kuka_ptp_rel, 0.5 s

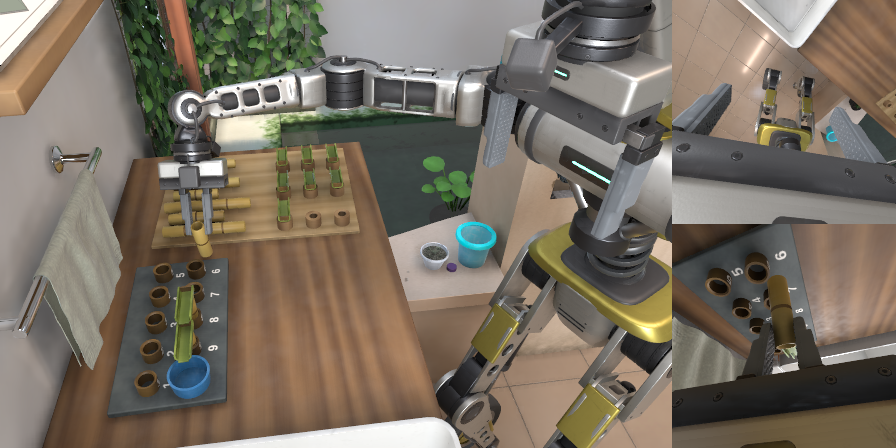R joints 85 56 -80 50 -71 82 112, 563 -425 137, 23 40 -89, -87 49 0, 22. L joints 159 12 -133 68 -24 105 -143, 389 109 480, 0 0 -100, 0 -100 0, 110. Torso joints 392. Base. Camera 737 333 748, -40 -66 -64, -85 53 -2

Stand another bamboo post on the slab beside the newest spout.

R: PTP_REL {A1 -7.61, A2 1.78, A3 3.34, A4 7.30, A5 4.91, A6 -18.72, A7 12.52}
R: GRIP(9.8)
